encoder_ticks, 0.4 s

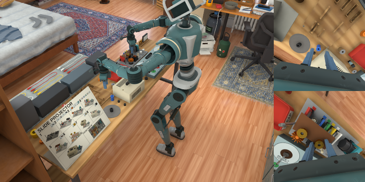R joints 76 21 -86 76 -102 86 4, 526 -86 95, 0 1 -100, 77 -63 -1, 36. L joints 94 84 -101 101 89 -82 -135, 389 467 150, 0 0 -100, 46 -89 0, 37. Torso joints 444. Base. Camera -457 1410 1201, 39 -63 -67, -85 -52 -1
2911,2285,1074,2911,884,3024,2096,36,3115,3009,893,3203,3062,1110,507,37,444,0,0,2048

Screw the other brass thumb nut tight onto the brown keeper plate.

2928,2287,1047,2909,907,3007,1556,26,3115,3009,893,3202,3062,1110,507,37,444,0,0,2048
